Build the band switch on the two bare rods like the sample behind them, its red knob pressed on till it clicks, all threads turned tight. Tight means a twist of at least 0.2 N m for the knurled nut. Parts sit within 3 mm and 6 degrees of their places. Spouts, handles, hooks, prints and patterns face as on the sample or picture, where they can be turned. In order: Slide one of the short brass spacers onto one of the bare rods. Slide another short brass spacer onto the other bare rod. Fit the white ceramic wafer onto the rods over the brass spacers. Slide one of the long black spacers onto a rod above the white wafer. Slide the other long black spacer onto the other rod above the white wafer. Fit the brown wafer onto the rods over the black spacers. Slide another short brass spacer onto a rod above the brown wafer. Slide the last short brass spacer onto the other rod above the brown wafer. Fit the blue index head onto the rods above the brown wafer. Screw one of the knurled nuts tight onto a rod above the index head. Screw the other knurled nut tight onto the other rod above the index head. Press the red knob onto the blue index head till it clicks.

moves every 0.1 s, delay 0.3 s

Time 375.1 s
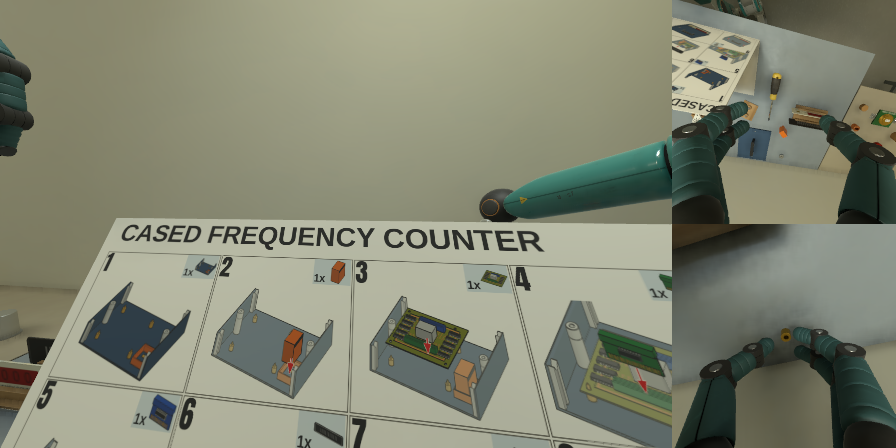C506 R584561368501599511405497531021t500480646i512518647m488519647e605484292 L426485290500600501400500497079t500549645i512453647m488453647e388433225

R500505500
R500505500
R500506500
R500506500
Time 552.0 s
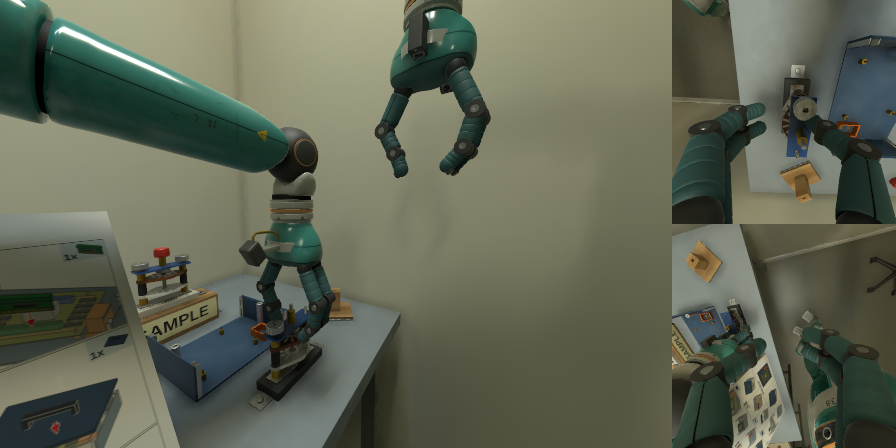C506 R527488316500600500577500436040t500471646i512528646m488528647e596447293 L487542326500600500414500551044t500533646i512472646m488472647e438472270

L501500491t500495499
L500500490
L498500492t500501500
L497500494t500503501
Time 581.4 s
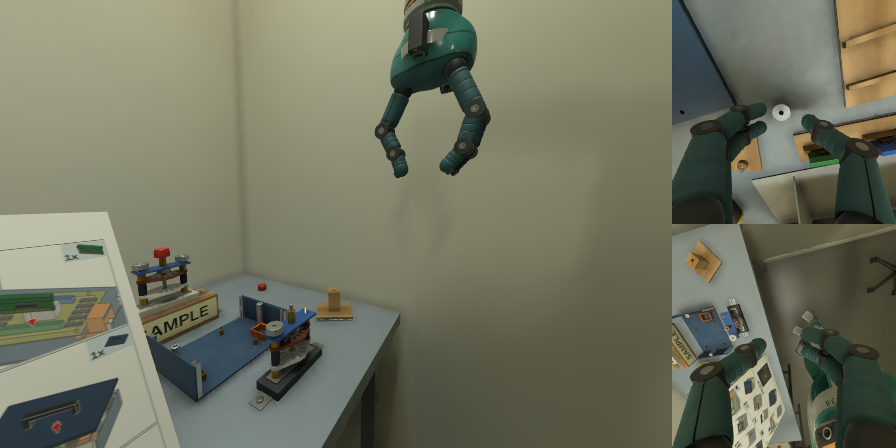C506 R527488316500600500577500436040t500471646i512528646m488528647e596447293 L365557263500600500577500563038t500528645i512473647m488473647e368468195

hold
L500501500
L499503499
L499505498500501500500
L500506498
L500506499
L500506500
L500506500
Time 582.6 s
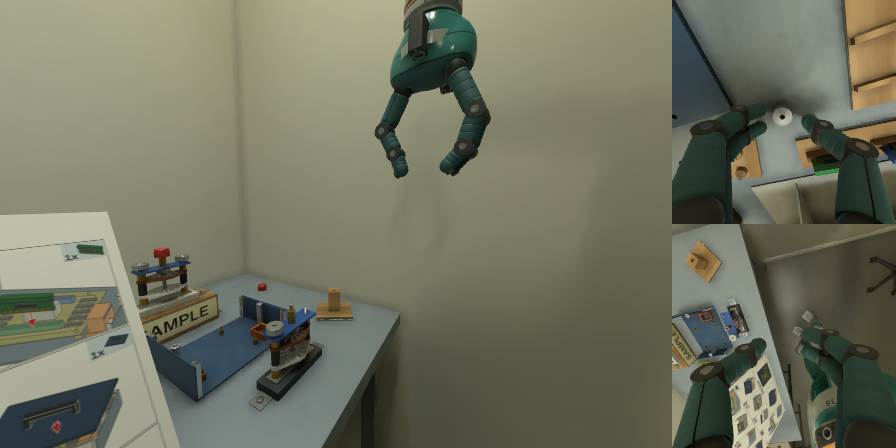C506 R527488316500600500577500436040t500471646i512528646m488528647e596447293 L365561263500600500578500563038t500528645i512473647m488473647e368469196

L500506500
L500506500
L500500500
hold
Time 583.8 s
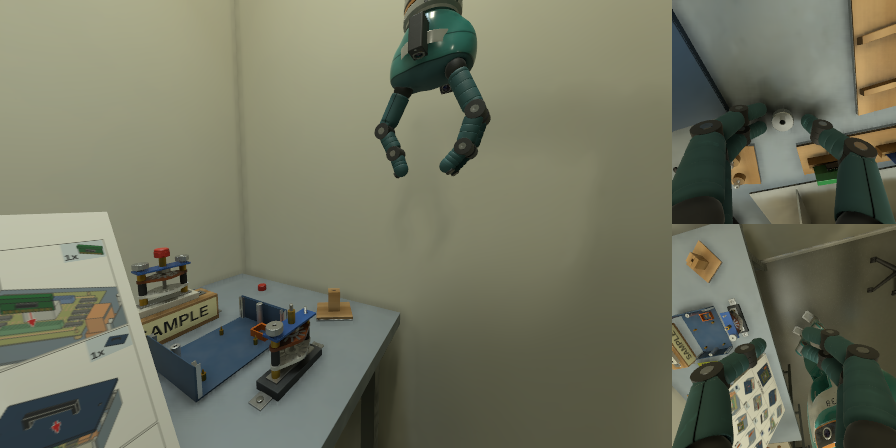C506 R527488316500600500577500436040t500471646i512528646m488528647e596447293 L365563263500600500578500563037t500528646i512474647m488473647e368470196

Lt500494500i500505500m500505500
Lt500494500i500505500m500505500
Lt500494500i500505500m500505500
Lt500494500i500505500m500505500
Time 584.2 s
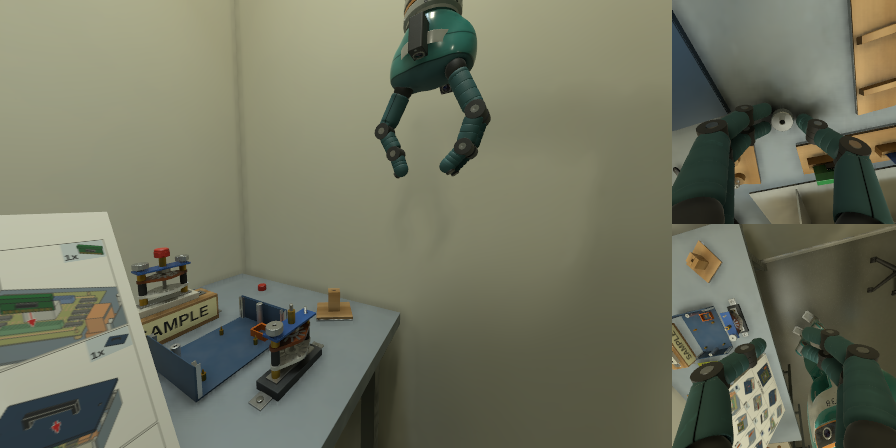C506 R527488316500600500577500436040t500471646i512528646m488528647e596447293 L365563263500600500578500563024t500521646i512480647m488480647e368470196

Lt500499500i500501500m500502500
Lt500496498i500502499m500503499
Lt500493497i500505498m500505498
Lt500490496i500507497m500507497
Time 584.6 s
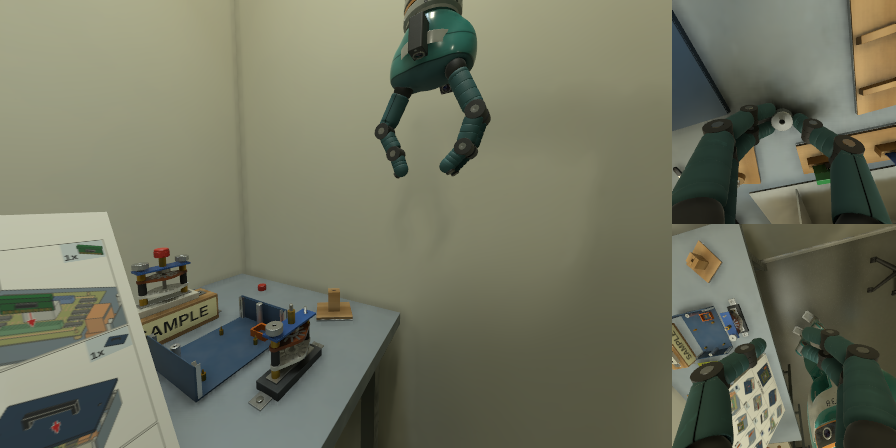C506 R527488316500600500577500436040t500471646i512528646m488528647e596447293 L365563263500600500578500563018t500518646i512483647m488483647e368470196

hold
hold
hold
L500492500
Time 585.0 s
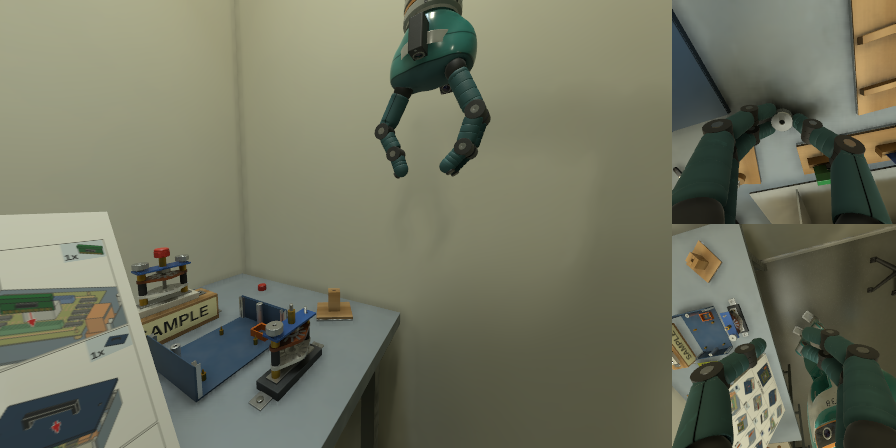C506 R527488316500600500577500436040t500471646i512528646m488528647e596447293 L365563263500600500578500563016t500517645i512484646m488484646e368470196

L500482500
L500468500
L501458500
L501453500
L500455501
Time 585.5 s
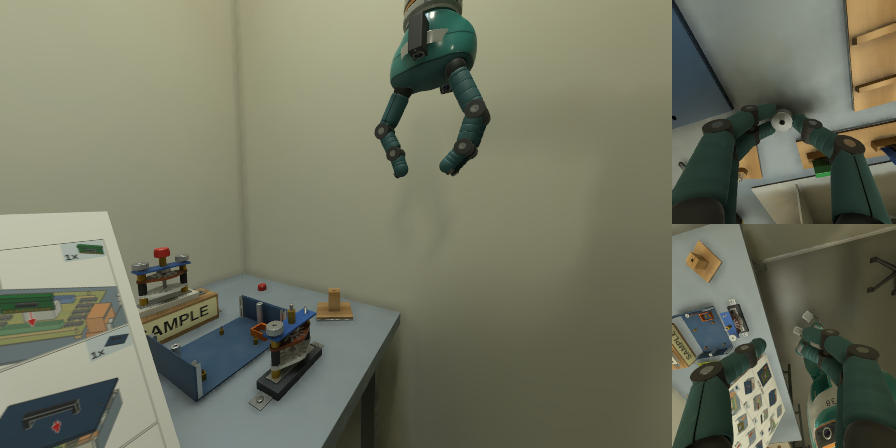C506 R527488316500600500577500436040t500471646i512528646m488528647e596447293 L365558262500600500578500563016t500517645i512484646m488484646e368467194

L500465501
L500477500
L500489500
hold
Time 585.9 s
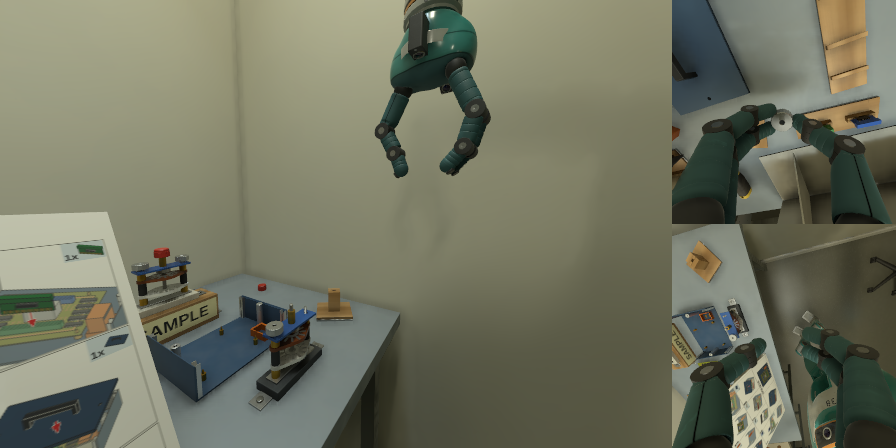C506 R527488316500600500577500436040t500471646i512528646m488528647e596447293 L365538263500600500578500563016t500517645i512484646m488484646e369461190

hold
hold
hold
hold
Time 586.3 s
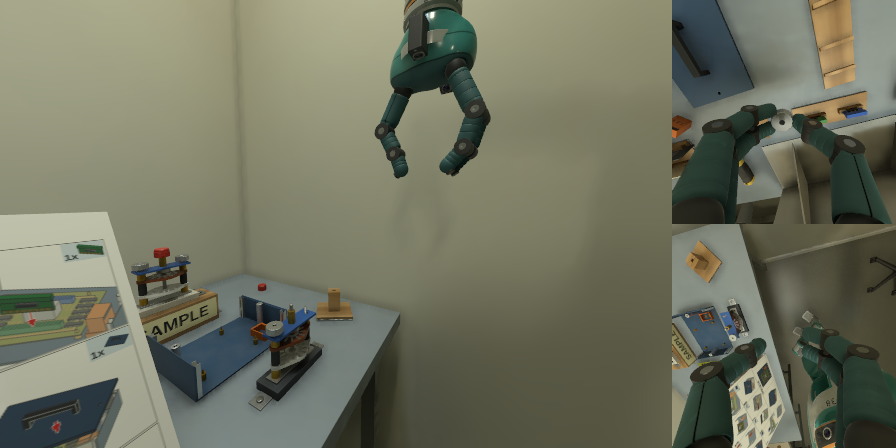C506 R527488316500600500577500436040t500471646i512528646m488528647e596447293 L365534262500600500578500563016t500517645i512484646m488484646e369460189

B502496500
B505488500
B508480500
B511474500
B513470500
B513470500
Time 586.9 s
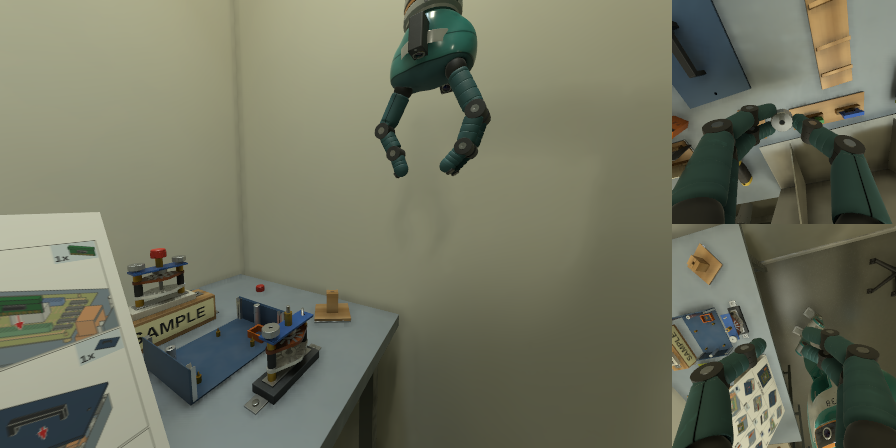C506 R527488316500600500577500436040t500471646i512528646m488528647e596447293 L365535262500600500578500563016t500517645i512484646m488484646e370460190

B512472500
B510476500
B507483500
B504491500
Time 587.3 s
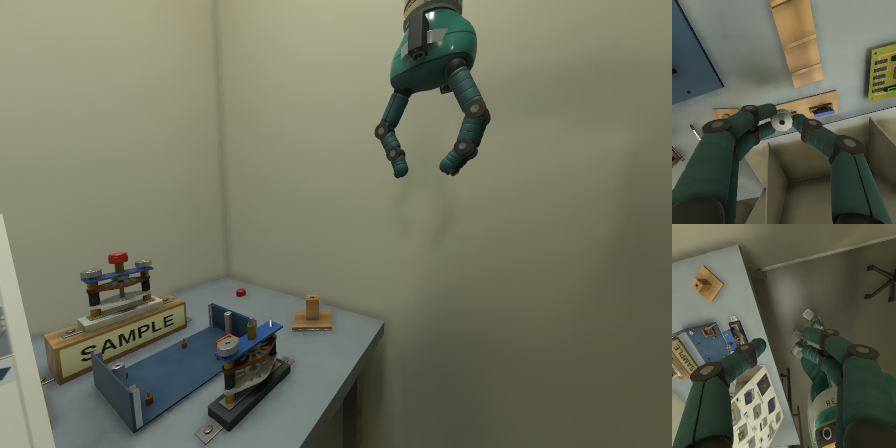C506 R527488316500600500577500436040t500471646i512528646m488528647e596447293 L365534262500600500578500563016t500517645i512484646m488484646e369460189

hold
hold
hold
hold
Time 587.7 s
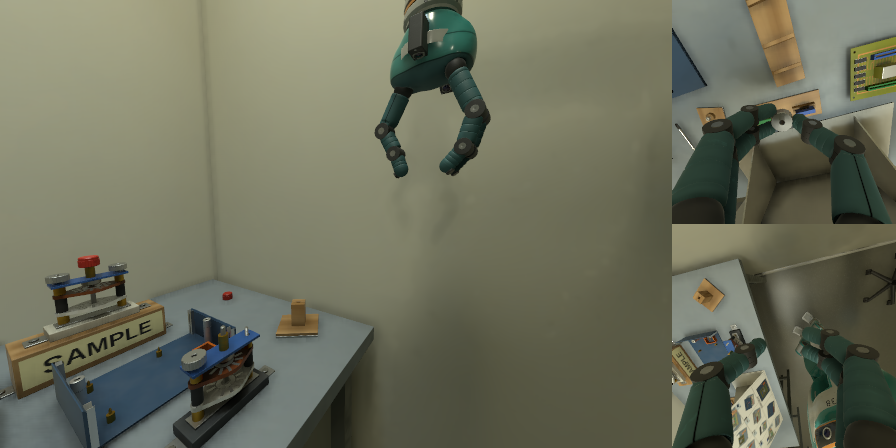C506 R527488316500600500577500436040t500471646i512528646m488528647e596447293 L365534262500600500578500563016t500517645i512484646m488484646e369460189

hold
hold
hold
hold
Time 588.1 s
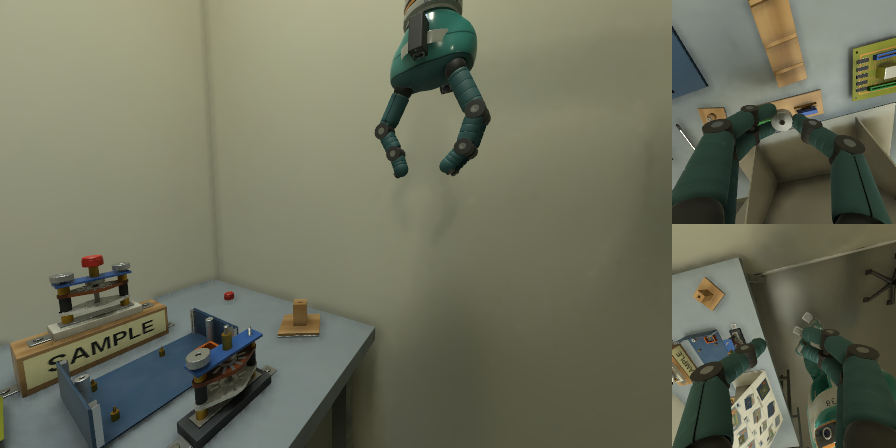C506 R527488316500600500577500436040t500471646i512528646m488528647e596447293 L365534262500600500578500563016t500517645i512484646m488484646e369460189

L500491500500501500500
L500481500500502500500
L500468500500503500500
L500457500500504500500
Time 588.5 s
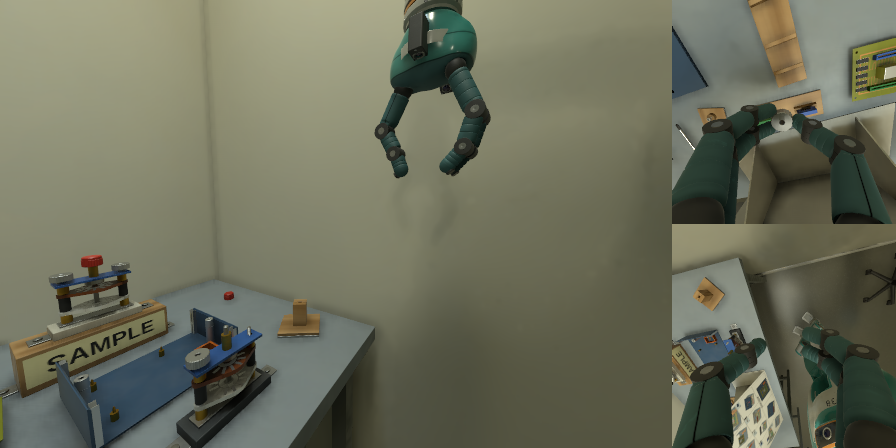C506 R527488316500600500577500436040t500471646i512528646m488528647e596447293 L365533262500600500578500562016t500517645i512484646m488484646e369460189

L500448501500506500500
L501446501500507500500
L505446504500508500500
L512448508499509500500
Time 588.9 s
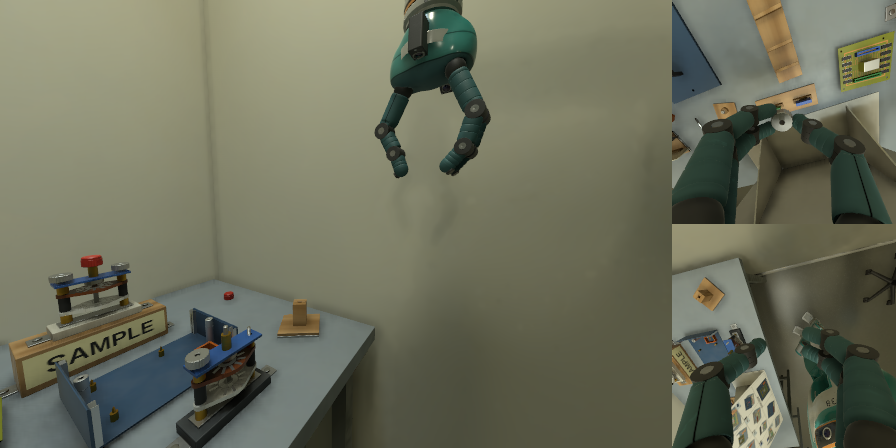C506 R527488316500600500577500436040t500471646i512528646m488528647e596447293 L365515262500600500582500557016t500517645i512484646m488484646e370456188

L524457515499511500500
L535468521500512500500
L542481526500512500500e504495532
L546492528500511500500
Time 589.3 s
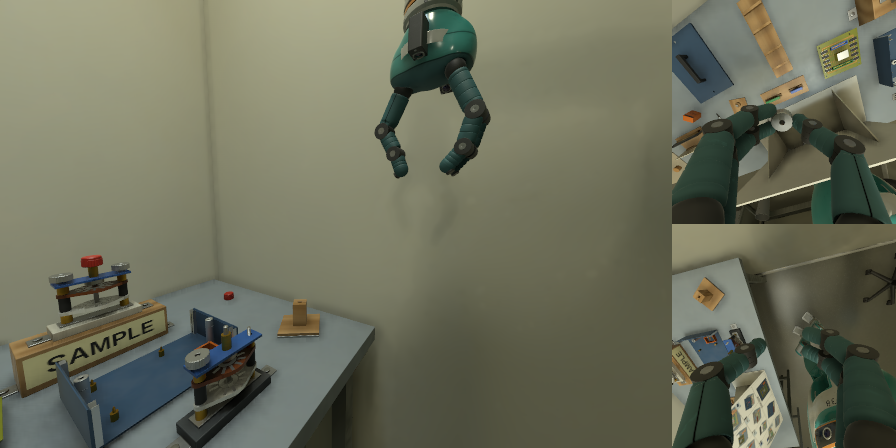C506 R527488316500600500577500436040t500471646i512528646m488528647e596447293 L371493266500600500589500545016t500517645i512484646m488484646e371453193

L548498529500511500500
L548502529499511499500
L548500529500511499500
L548500529501511500500e514498539
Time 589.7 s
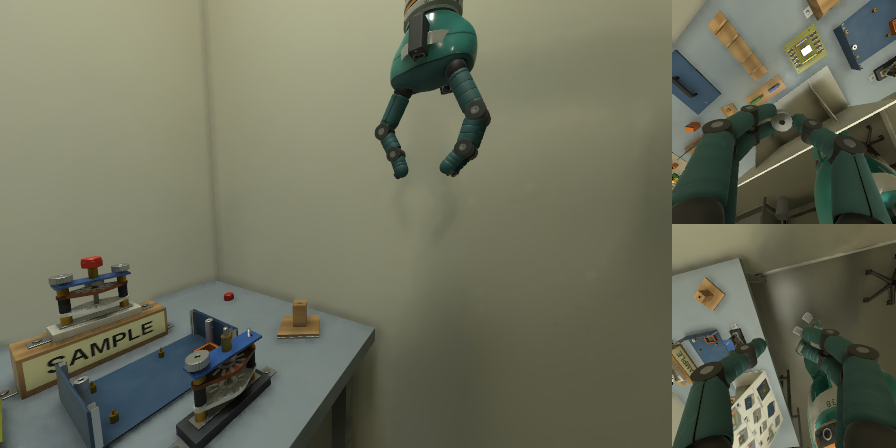C506 R527489316500600500577500436040t500471646i512528646m488528647e596447293 L390488277499600500596501529016t500517645i512484646m488484646e373453208

L548500529500511500500e519491539
L548500528500511500500e522491538
L548498529501511500500e524495537
L547501529500511499500e527498538
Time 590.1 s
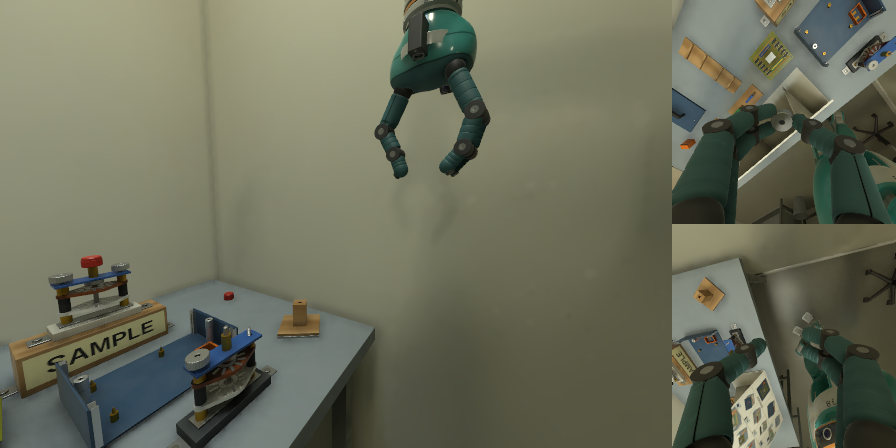C506 R527488316500600499577500436040t500471646i512528646m488528647e596447293 L411488290500600499599501512016t500517645i512484646m488484646e380451226

L548501529500511499500e530497537
L548500529501511500500e534490533
L547500528501511500500e537491531
L548499528501511500500e540495531
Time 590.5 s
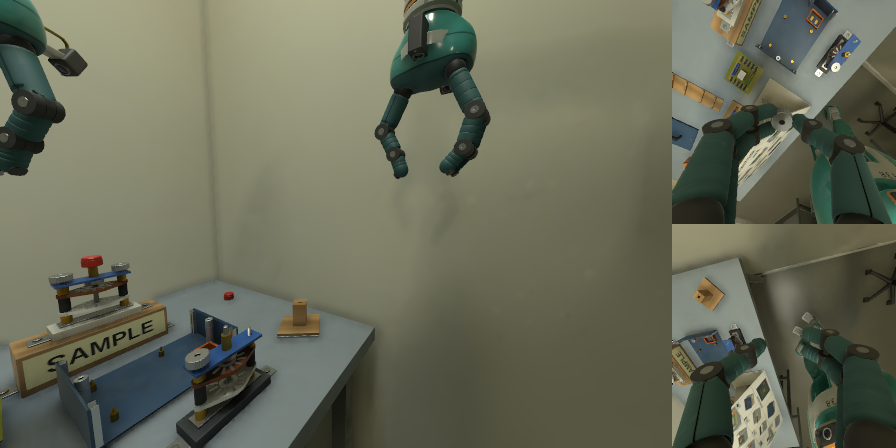C506 R527488316500600500577500436040t500471646i512528646m488528647e596447293 L433488302500600499600500495016t500517645i512484646m488484646e392449242

L547503528500511500500e542500530
L546510528500511500500
L541520525501512500500
L534532521501513500500
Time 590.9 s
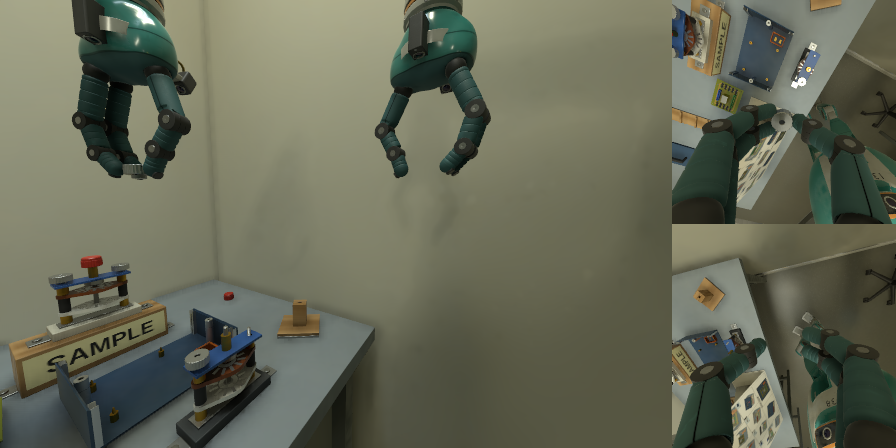C506 R527488316500600500577500436040t500471646i512528646m488528647e596447293 L454489314500600499598500478016t500517645i512484646m488484646e410447256

L521544513500511499500
L511552507500509499500
L503555502501508500500
L501555500501507500500
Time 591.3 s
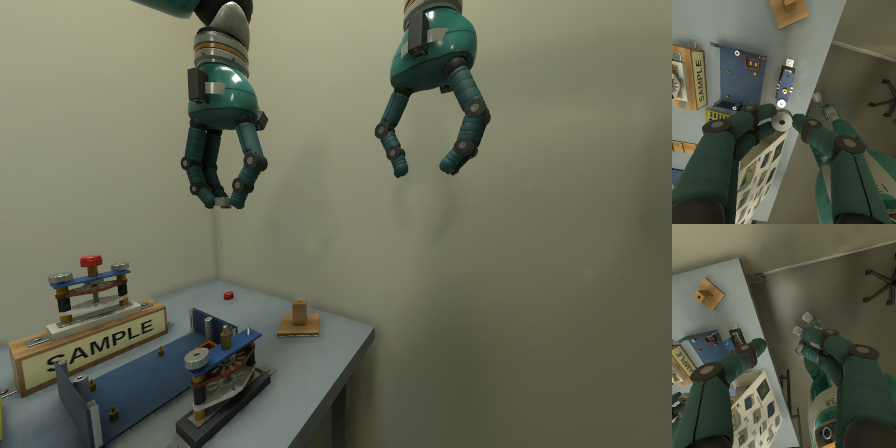C506 R527488316500600500577500436040t500471646i512528646m488528647e596447293 L468502323500600499592500461016t500517645i512484646m488484646e423454265

L500553499500506500500
L500547499500505500500
L499535500
L500523500500502499500
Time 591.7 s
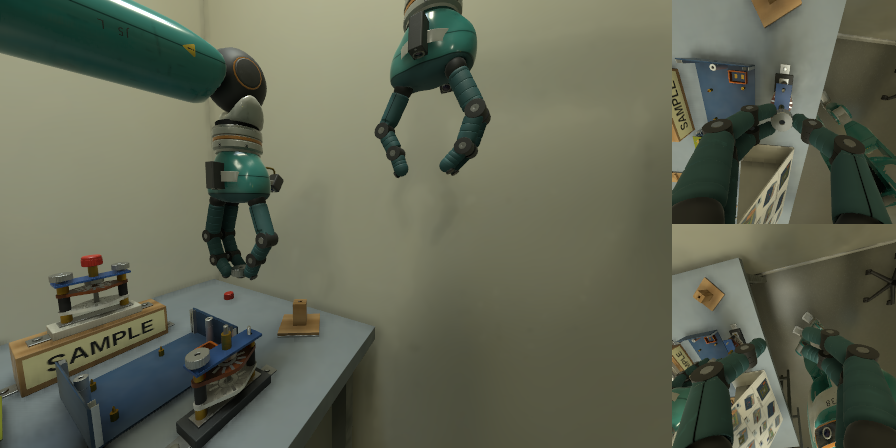C506 R527488316500600500577500436040t500471646i512528646m488528647e596447293 L470526324500600500588500452016t500517645i512484646m488484646e422466267

L500511500
hold
hold
hold
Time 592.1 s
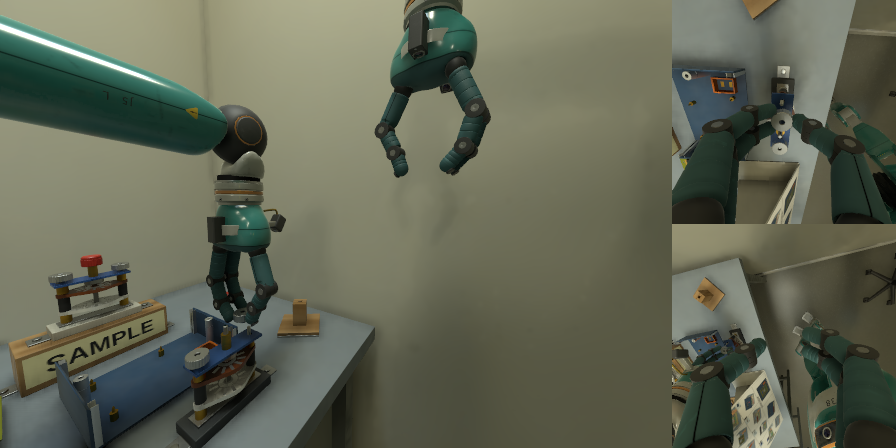C506 R527488316500600500577500436040t500471646i512528646m488528647e596447293 L470537324500600500586500449016t500517645i512484646m488484646e421473267

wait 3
L500501501
L501502502
L501503503
L501502504
L501503504500498500500
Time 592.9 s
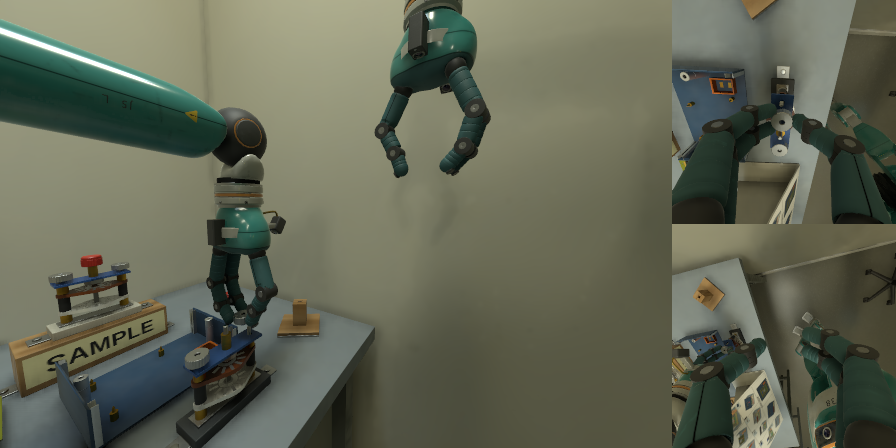C506 R527488316500600500577500436040t500471646i512528646m488528647e596447293 L469537324500600500586500449016t500517645i512484646m488484646e422473267

L501503503500495500500
L501503501500492500500
L500503501501490500500
L500503500500490500500
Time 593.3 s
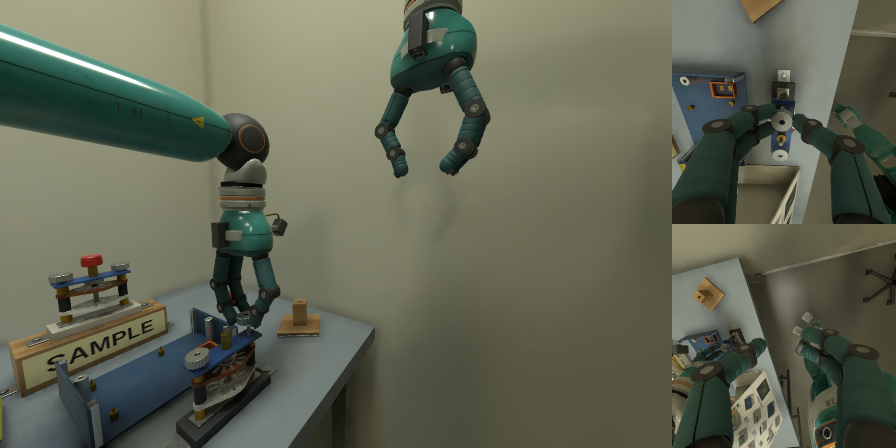C506 R527488316500600500577500436040t500471646i512528646m488528647e596447293 L470538326500600500587499451016t500517645i512484646m488484646e423474267

L500503500500490500500
L500503500500489500500
L500504500500487500500
L500504500500485500500
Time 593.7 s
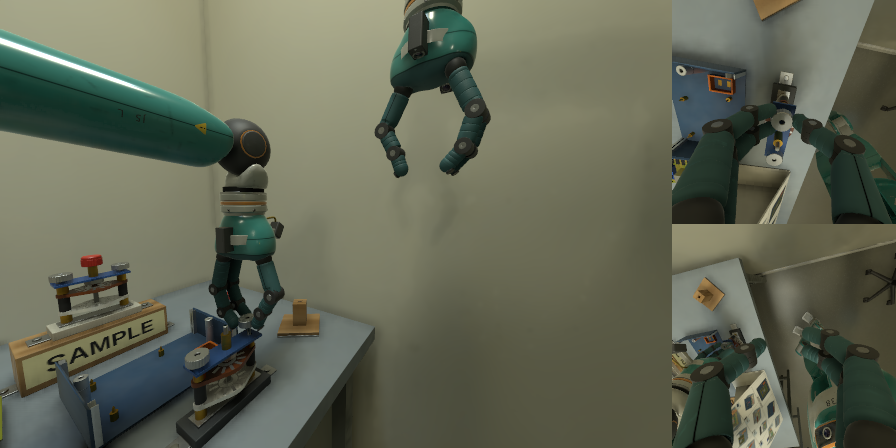C506 R527488316500600500577500436040t500471646i512528646m488528647e596447293 L470539326500600500593499464016t500517645i512484646m488484646e424474268

L500504500500484501500
L500504500500484501500
L500499500500502500500
hold
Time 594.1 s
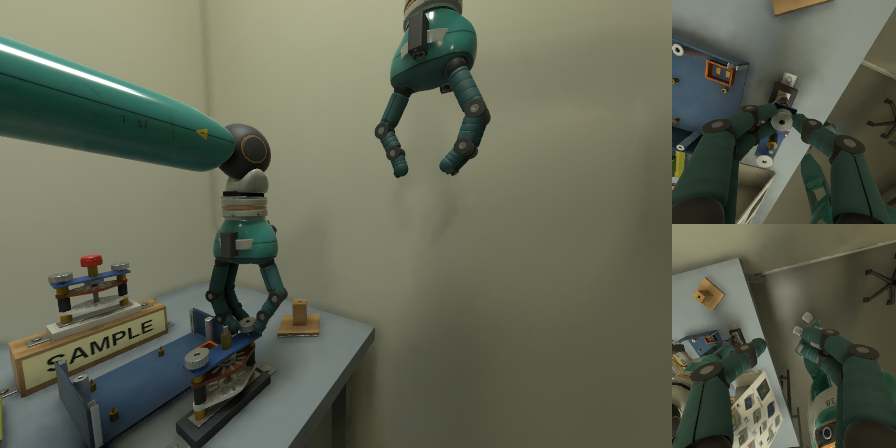C506 R527488316500600500577500436040t500471646i512528646m488528647e596447293 L470541326500600500599499483016t500517645i512484646m488484646e424475268

hold
hold
hold
hold
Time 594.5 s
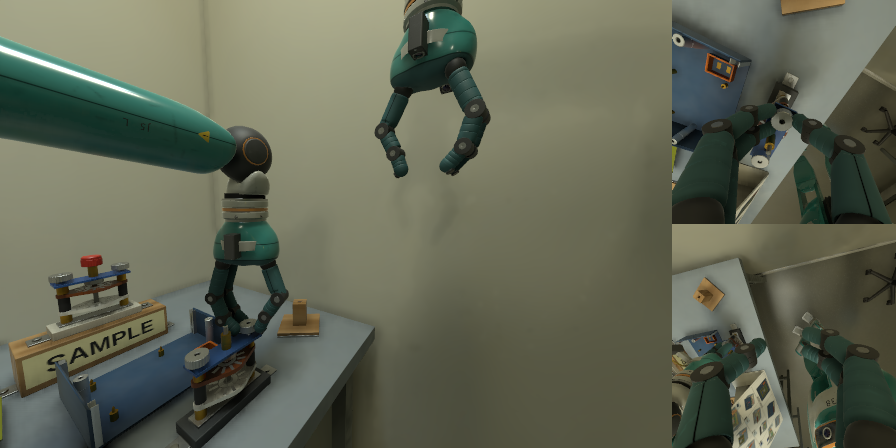C506 R527488316500600500577500436040t500471646i512528646m488528647e596447293 L470541326500600500599500485016t500517645i512484646m488484646e424475268

L500500499500512500500
L500500499500525500500
L499499499500534500500
L499499499500540499500
L499500499500543499500
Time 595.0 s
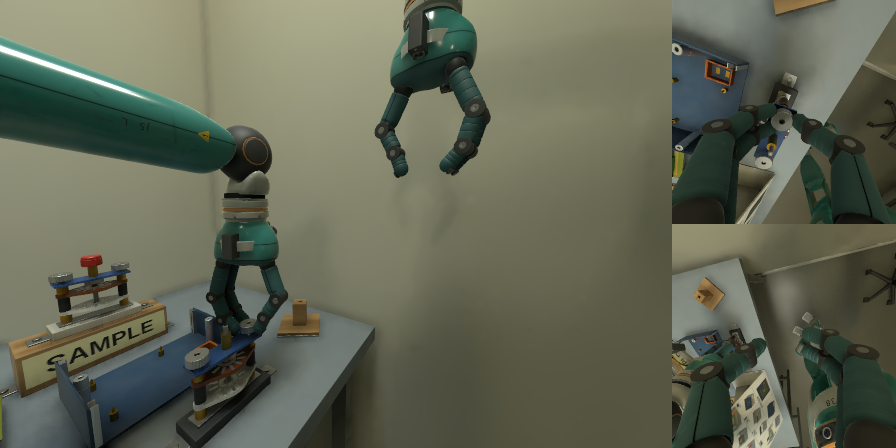C506 R527488316500600500577500436040t500471646i512528646m488528647e596447293 L470541326500600500595500468016t500517645i512483646m488484646e424475268

L499500499500545500500
L499499499500544500500
L499500499499544500500
L499500499499544500500
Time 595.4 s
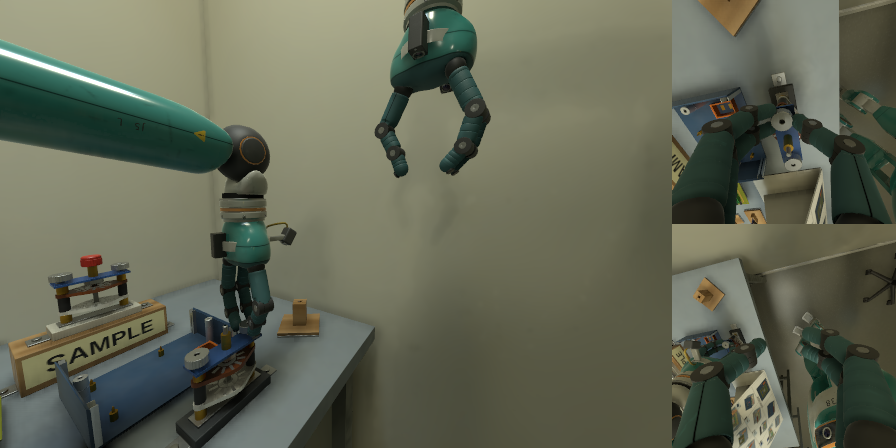C506 R527488316500600500577500436040t500471646i512528646m488528647e596447293 L470541326501600500557500418016t500517645i512483646m488484646e423476267

L499499500500541500500
L499499500500526500500
L499498500
hold
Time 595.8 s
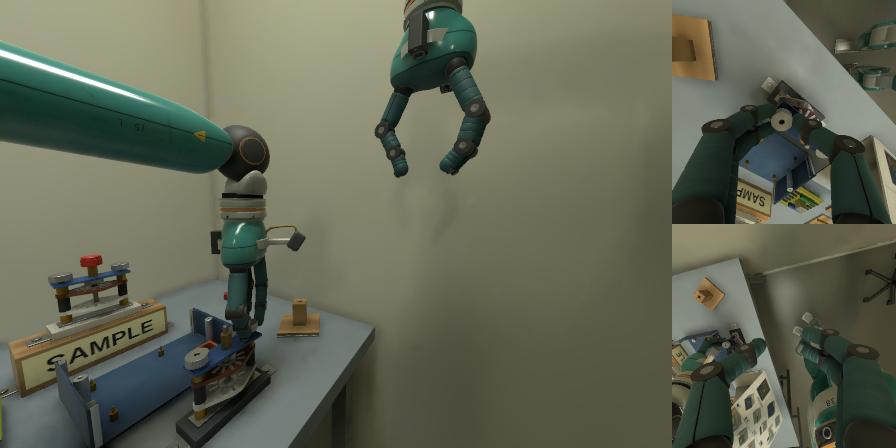C506 R527488316500600500577500436040t500471646i512528646m488528647e596447293 L470541326500600500496500400016t500516645i512483646m488484646e423476267

hold
L500499500500497500500t500493498i500505499m500505499
L500500500500493500500t500498499i500502499m500502499
L500501499500484500500t500501500i500499500m500499500
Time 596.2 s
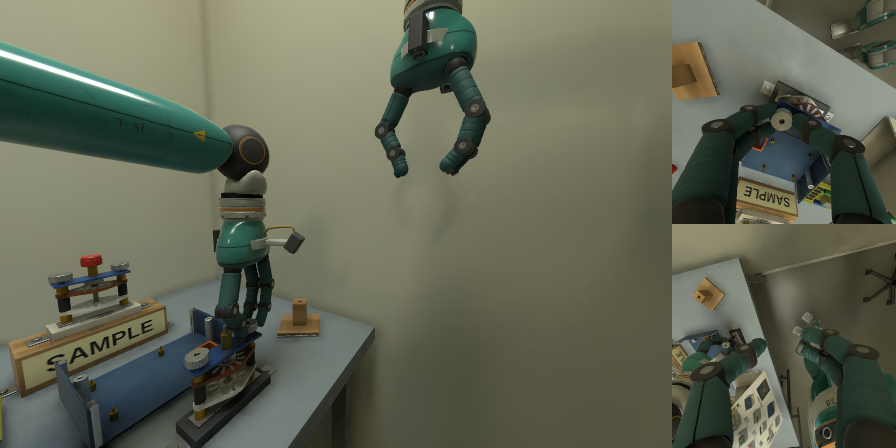C506 R527488316500600500577500436040t500471646i512528646m488528647e596447293 L470541326500600500488500401016t500516645i512483646m488484646e423476267

L500501499500475500500t500502500i500498500m500498500
L500500500500468500500t500503500i500496500m500497500
L500500500500463500500t500504500i500496500m500496500
L501500500500462500500t500510500i500489500m500491500
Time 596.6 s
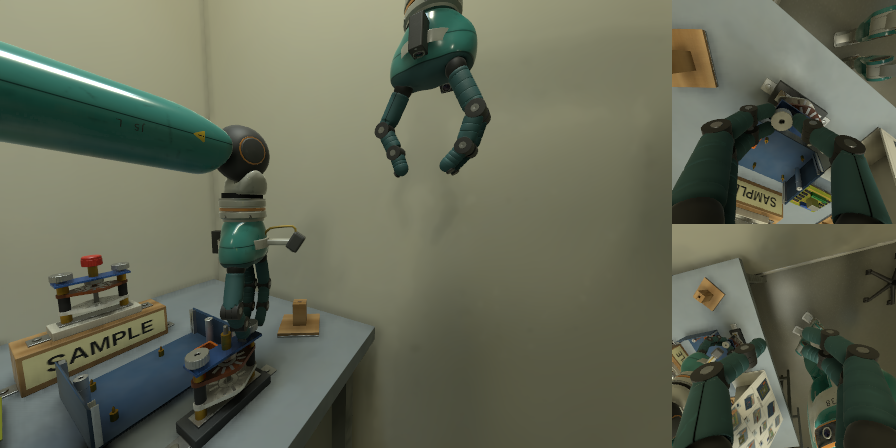C506 R527488316500600500577500436040t500471646i512528646m488528647e596447293 L470541326500600500511500401019t500518646i512482646m488482647e423476267

L501500500500461500500i500492500
L501500500500461501500
L500500501500463501500m500497500
L500500501500477500500
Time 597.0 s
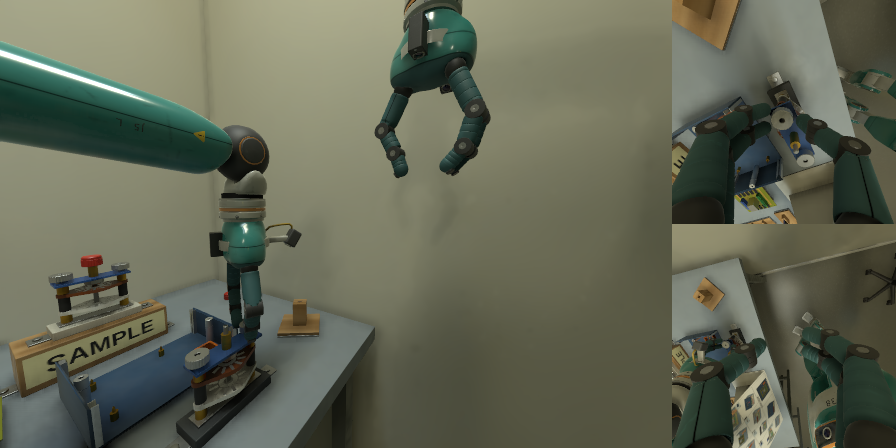C506 R527488316500600500577500436040t500471646i512528646m488528647e596447293 L470541326501600500563499422035t500526646i512473647m488475647e423476267

L500500500
L500500500501499500500
L500500500
L500500500500500500500
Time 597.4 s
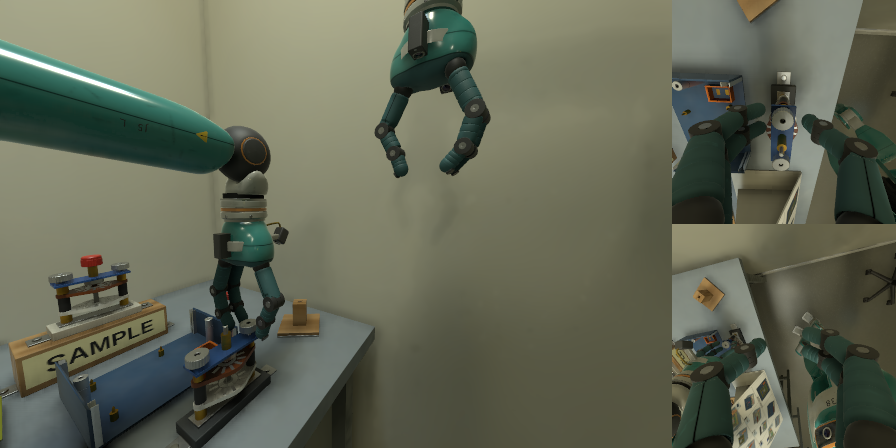C506 R527488316500600500577500436040t500471646i512528646m488528647e596447293 L470541326501600499586499449040t500529646i512472646m488472647e424476268

hold
L498500501
L496500503
L495500504
L496500503
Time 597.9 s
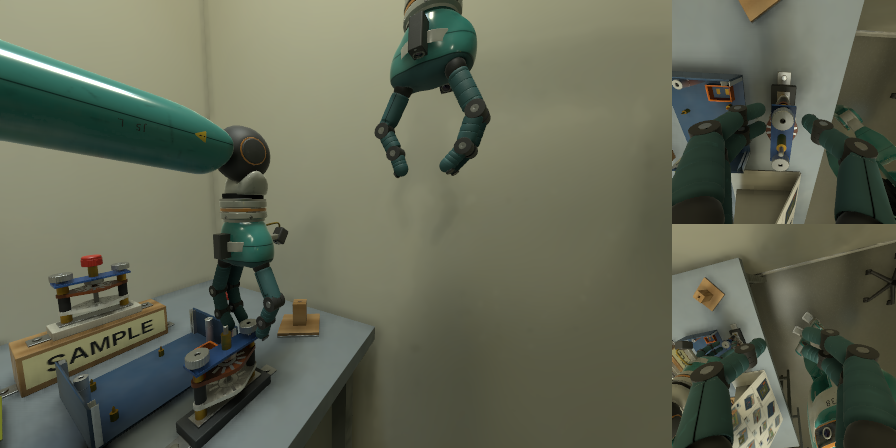C506 R527488316500600500577500436040t500471646i512528646m488528647e596447293 L470541326500600500586499449040t500529646i512472646m488472647e423476267

L496500503
L495500501
L494500499
L493500499
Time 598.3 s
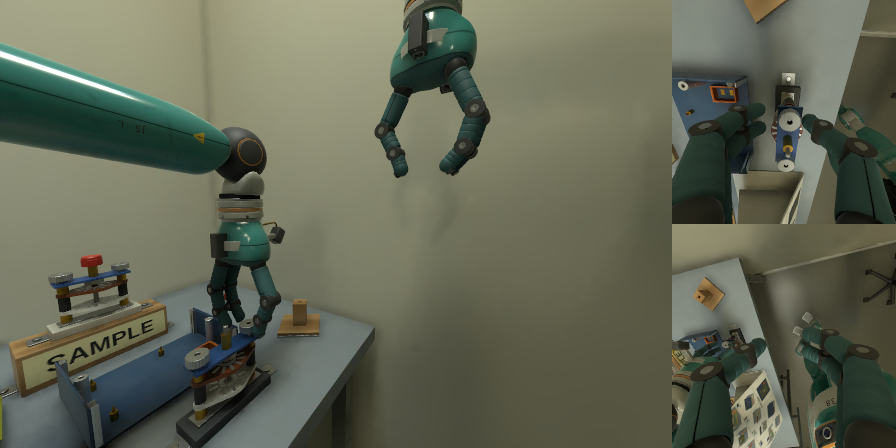C506 R527488316500600500577500436040t500471646i512528646m488528647e596447293 L468541327501600500586499449040t500529646i512472646m488472647e423476267

L493500499
L493500499t500496499
L492501499
L492501501t500493498
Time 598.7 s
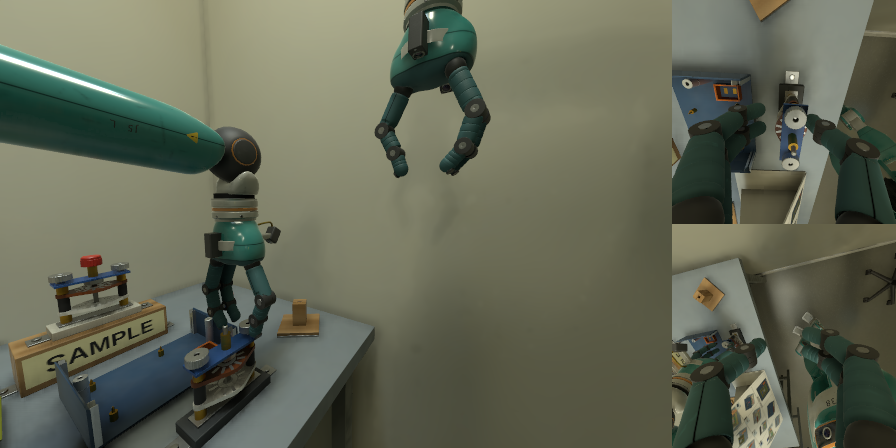C506 R527488316500600500577500436040t500471646i512528646m488528647e596447293 L466541327501600500586499449044t500533646i512472646m488472647e421476267

L492500502t500492498
L491500503t500490498
L491500504t500489498
L491500506t500488498
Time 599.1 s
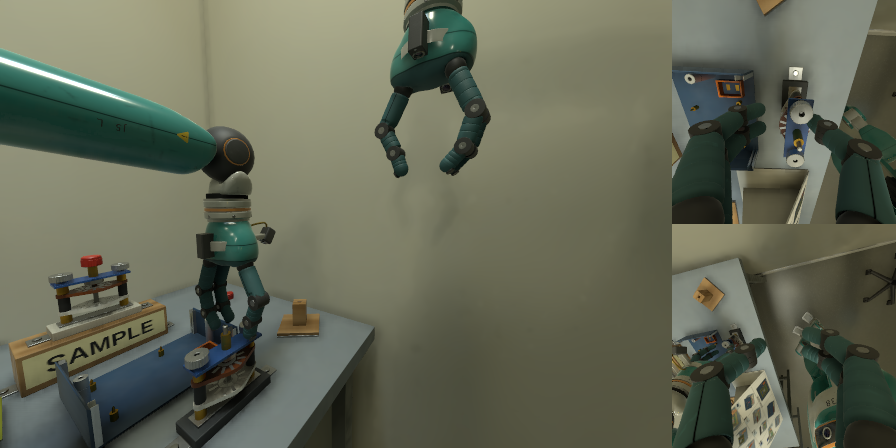C506 R527488316500600500577500436040t500471646i512528646m488528647e596447293 L464541327501600500586499448046t500535646i512472646m488472647e420476266

L493500508t500487497
L496500510t500486497
L499499512t500487497
L501499511
